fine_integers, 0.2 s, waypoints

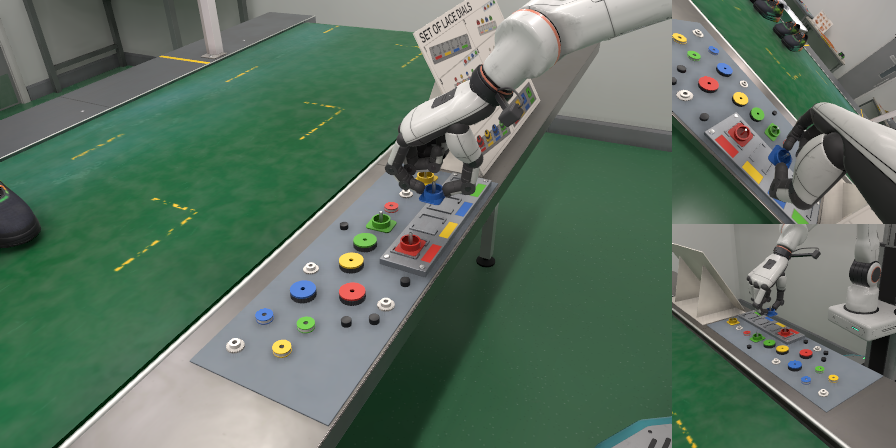R 621 129 64, 2 -11 -99, 93 36 -2, 14, tips 24 41 154, 25 89 157, 9 62 96, -14 59 85, -31 58 77. Camera 183 839 551, 57 -61 -55, -76 -65 -6
62091,12860,6395,17322,25218,-1151,1395,2392,4065,15438,2465,8935,15663,894,6245,9585,-1407,5917,8512,-3069,5761,7747

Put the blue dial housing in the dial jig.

63446,6375,2795,17289,24964,-1535,993,2409,4321,15356,2493,8692,15583,891,6197,9649,-1425,5884,8521,-3013,5760,7747
